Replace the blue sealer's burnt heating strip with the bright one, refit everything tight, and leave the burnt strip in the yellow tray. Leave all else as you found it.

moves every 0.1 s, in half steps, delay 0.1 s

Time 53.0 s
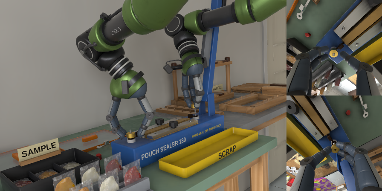C509 R536544475503600504476497597011t500486645i512513646m488514647e596467437 L489550433497600500599503485029t500523646i512478646m488478647e520468368

hold
L500502498500504502500t500504500i500496500m500496500
L493502491500524504500t500506500i500494500m500494500
L482502484501548506500i500495500
L468502482503576508500
L456500489505596507500
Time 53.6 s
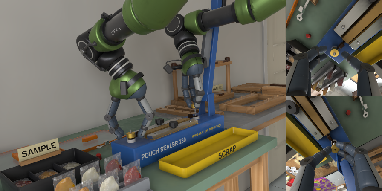C509 R536544475503600504476497597011t500486645i512513646m488514647e596467437 L488550432495600501597505476038t500528646i512473646m488473647e520468368

L455500514505608509500
L462498535505608507500
L483498540505582505500
L506498532502550504500
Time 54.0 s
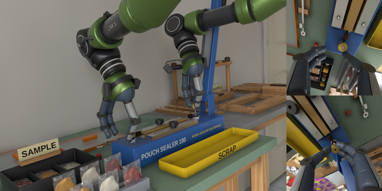C509 R536544475503600504476497597011t500486645i512513646m488514647e596467437 L481550433493599508572510431040t500529646i512472647m488472647e518466373

L528500511
L540500495
L544502499
L550502512
